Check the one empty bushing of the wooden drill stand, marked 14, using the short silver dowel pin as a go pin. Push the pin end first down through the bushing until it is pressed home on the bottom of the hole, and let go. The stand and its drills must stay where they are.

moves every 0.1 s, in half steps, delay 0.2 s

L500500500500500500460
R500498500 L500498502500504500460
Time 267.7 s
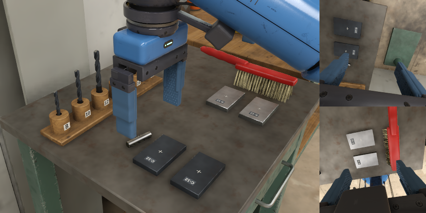C533 R559571436500600500560500580094e632536414 L500571351500600500440500420094e572537327

L497498506500510500460
R502494502502500502500 L492498513500520500460
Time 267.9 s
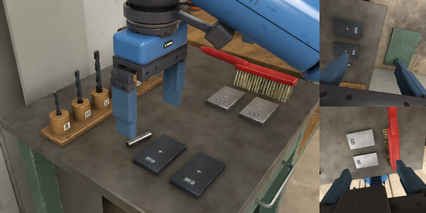C533 R559571436500600500560500580094e632536414 L500571351500600500440500420094e572537327

R503490506502502504500 L487496521500532500470
R503486508501502508500 L482494528502548500500
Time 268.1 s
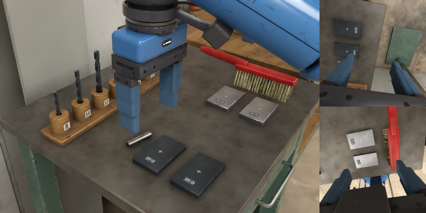C533 R559570437500600500560500580094e632536414 L499571352500600500436500423067e571537327

R503484510503502508500 L479490538502562500500
R505480513505504511500 L478488546500574498500
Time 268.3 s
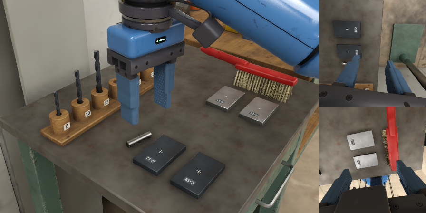C533 R559569437498600501561501580094e633536414 L497570354500600500425500434046e570536328

R506476515505506511500 L476486549502580498500
R508474515503504512500 L476486551502582500500
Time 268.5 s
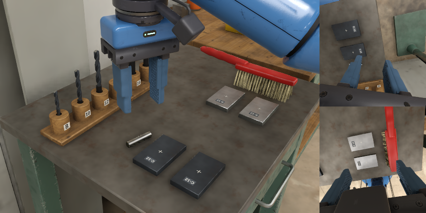C533 R560567438494600502561502579094e634536414 L495569359500600501411501455044e567535330

R508472515505504513500 L477484554502584500500
R508474513505504511500 L479484554502582500500
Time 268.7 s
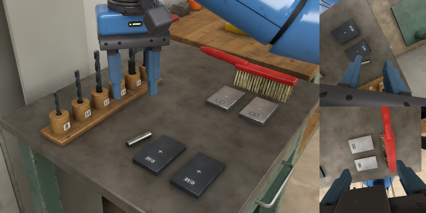C533 R560564440489599504563504578094e636537414 L492568364501600501401502484044e563533333

R509476511503504508500 L484482552504580500500
R509480509503502508500 L486484547504572500500
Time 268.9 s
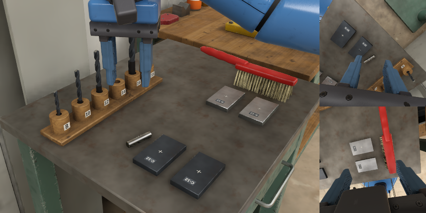C533 R561561442485599506564505577094e638538414 L490566370502600501401502516044e559530336

R507484507503502508500 L489486541502562500500
R505486505503502506500 L492486533502552500500
